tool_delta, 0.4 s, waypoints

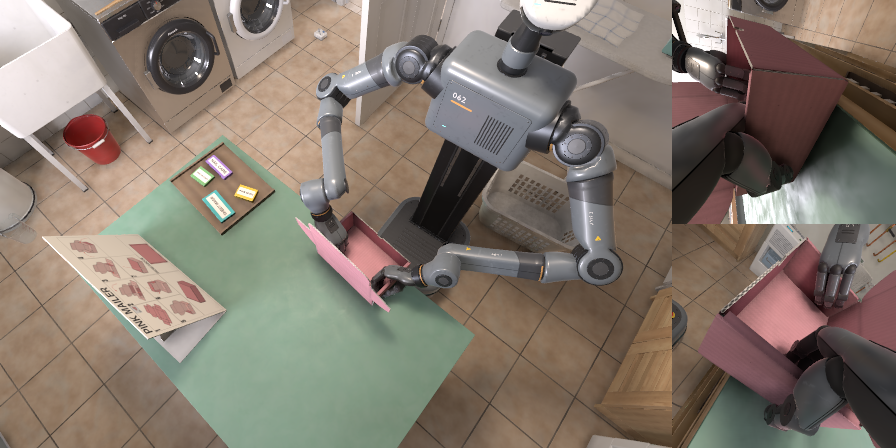R -18 1101 457, -16 99 2, 67 13 -73, 36, tips 17 20 124, 26 73 125, 6 72 125, -15 73 121. L 138 1095 282, -41 76 -49, 73 -5 -69, 4, tips 13 -41 122, 25 -61 123, 6 -61 124, -14 -61 121. Base. Camera 1124, -1 91 42, 100 1 0

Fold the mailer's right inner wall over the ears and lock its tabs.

R499498505501500500484t499508500i499493500m500492500r500492500 L511503511499502500496t508473487i499513495m500508497r500504499 B500500500
